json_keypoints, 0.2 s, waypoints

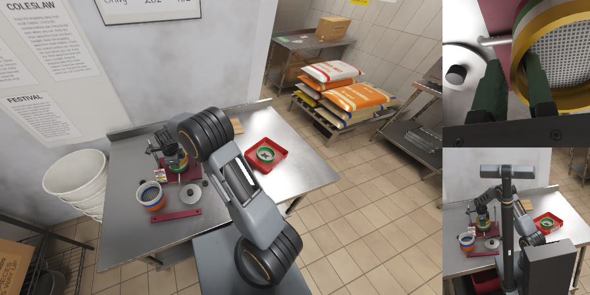R 519 206 109, 0 0 -100, 99 -16 0, 21. Base. Head -18 48. Camera 15 142 747, 63 -21 -75, -31 -95 0
{"arm": {"points": [518.9, 205.5, 229.2, 499.0, 209.2, 109.1, 539.7, 202.7, 109.3]}, "base": [0.0, 0.0, 0.000], "head": [-0.317, 0.843]}

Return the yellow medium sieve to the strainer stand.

{"arm": {"points": [518.3, 205.5, 229.7, 496.4, 209.4, 109.6, 541.8, 202.4, 109.9]}, "base": [0.7, 0.0, 0.000], "head": [-0.312, 0.844]}
